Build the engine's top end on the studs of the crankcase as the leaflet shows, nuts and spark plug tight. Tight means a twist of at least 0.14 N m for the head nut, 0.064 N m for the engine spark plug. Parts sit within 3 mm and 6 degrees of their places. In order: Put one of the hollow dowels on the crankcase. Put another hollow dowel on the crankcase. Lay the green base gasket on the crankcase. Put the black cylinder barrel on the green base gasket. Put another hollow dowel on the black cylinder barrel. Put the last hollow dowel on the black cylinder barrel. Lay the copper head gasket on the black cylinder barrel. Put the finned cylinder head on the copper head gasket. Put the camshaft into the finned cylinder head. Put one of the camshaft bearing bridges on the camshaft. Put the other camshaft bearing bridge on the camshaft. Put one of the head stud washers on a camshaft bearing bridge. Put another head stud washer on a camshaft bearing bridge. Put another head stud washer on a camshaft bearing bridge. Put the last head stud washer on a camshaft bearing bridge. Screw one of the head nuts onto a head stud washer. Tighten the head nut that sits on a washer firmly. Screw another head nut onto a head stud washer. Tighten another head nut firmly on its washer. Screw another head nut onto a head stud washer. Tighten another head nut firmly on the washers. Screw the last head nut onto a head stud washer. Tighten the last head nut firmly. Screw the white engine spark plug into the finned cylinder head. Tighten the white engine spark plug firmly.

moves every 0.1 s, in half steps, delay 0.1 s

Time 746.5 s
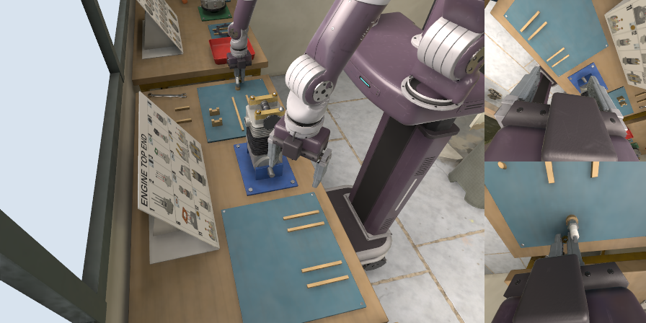C548 R495690539500600501404500471012e522571523 L527628356499600500417499556094e567516375

R504400493499484498500
R506404477499478498500
R512416458499474498500
R516432434500472500500
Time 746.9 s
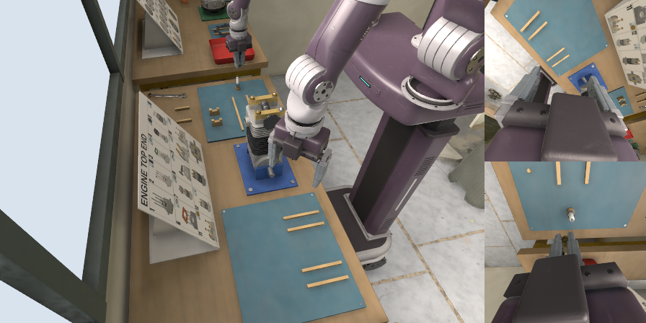C548 R496671537500600500408500462012e526553520 L527628356499600500417499556094e566516375

R521444417500472500500
R523452407499472498500
R524454403499472498500
R525454401498472499500
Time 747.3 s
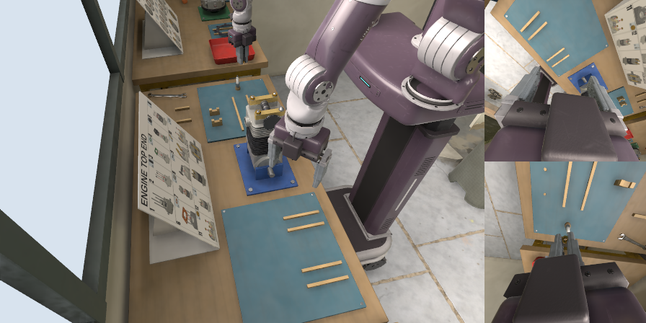C548 R500658521500600501417501444012e529539508 L527628356499600500417499556094e566516374

R527454402498472499500
R526454404498472499500
R524454403497472497500
R525456401497472497500
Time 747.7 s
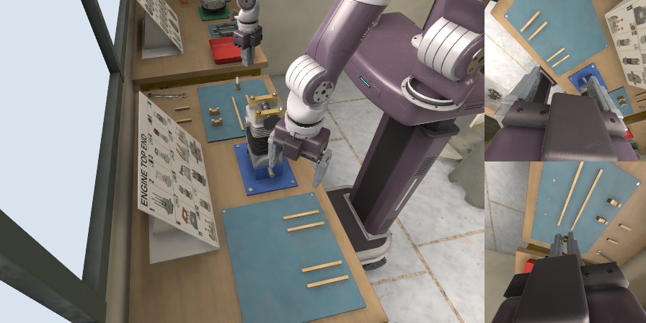C548 R505648501500600502431501428012e534528494 L527628356499600500417499556094e566516375

R524456403498472499500
R524454403498472499500
R524454403498472499500
R524456403496472499500
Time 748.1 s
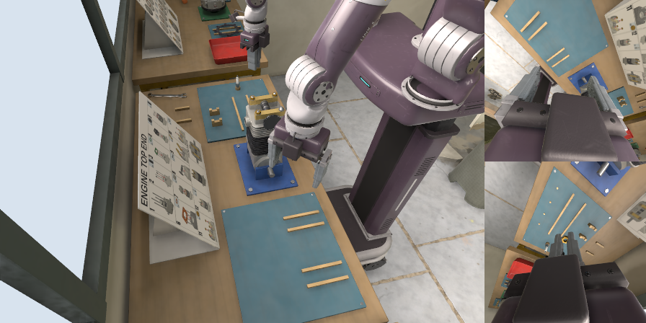C548 R510639480500600502447502415012e542520481 L527628356499600500417499556094e566516375

R527456402497472497500
R525454401499472498500
R524454403499472498500
R524454403496472499500
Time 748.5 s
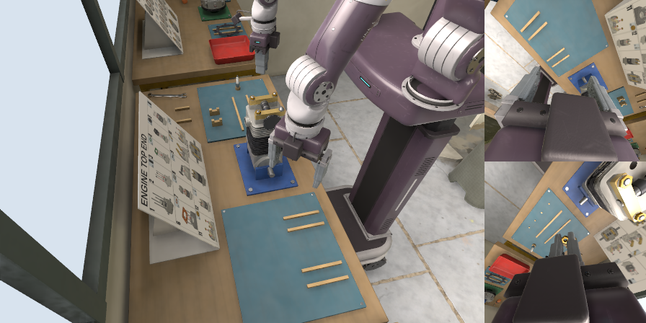C548 R515629459500600502466502406012e551514472 L527628356499600500417499556094e566516375

R524454403496472499500
R524456403499472498500
R522456402499472498500
R523462407498474499500
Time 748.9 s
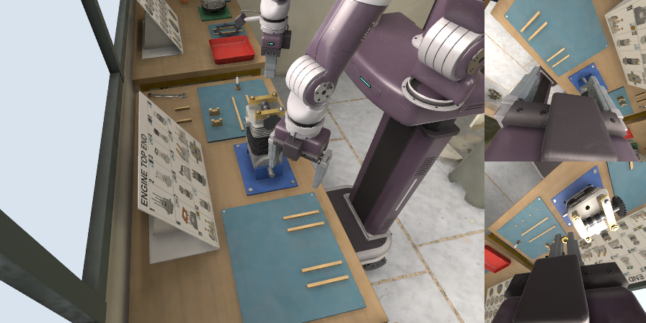C548 R519620439500600502486502401012e558511464 L527628356499600500417499556094e566516374

R524472413498474499500
R519498431498472499500
R513528452496472499500
R507552473497472497500
